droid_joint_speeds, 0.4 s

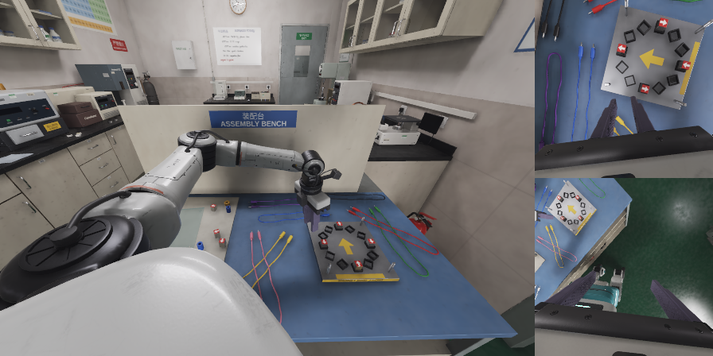R joints 149 31 -99 84 -40 116 -120, 335 -163 524, 0 0 -100, 0 -100 0, 128. L joints 88 59 -99 91 -94 71 20, 525 352 84, 15 -3 -99, -22 -98 0, 33. Torso joints 400. Base. Head 54 32. Camera 123 72 571, 50 68 -53, 81 -59 0

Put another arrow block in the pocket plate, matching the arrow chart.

[0.00, 0.00, 0.00, 0.00, 0.00, 0.00, 0.00, 0.00, -0.03, 0.71, 0.02, 0.33, -0.03, 0.07, 0.15, 0.74, 0.000, 0.000, 0.000, 0.000, 0.00, 0.00]
